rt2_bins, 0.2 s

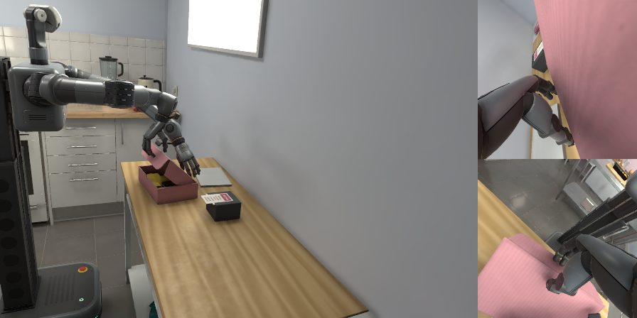R 499 -140 996, 28 4 -96, -95 -14 -28, 39, tips 17 19 124, 26 74 125, 6 75 125, -15 75 121. L 649 -79 868, 28 9 -96, -22 97 2, 86, tips 17 5 124, 28 -98 125, 6 -98 125, -17 -98 121. Base. Camera 253 -1598 1478, 38 87 -32, 92 -37 9

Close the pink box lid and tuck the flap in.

0 124 127 120 130 117 128 152 128 128 128 128 128 128 128 128 128 128 128 128 128 128 128 128 128 128 26 128 128 128 128 128 128 128 128 128 128 128 128 128 128 128
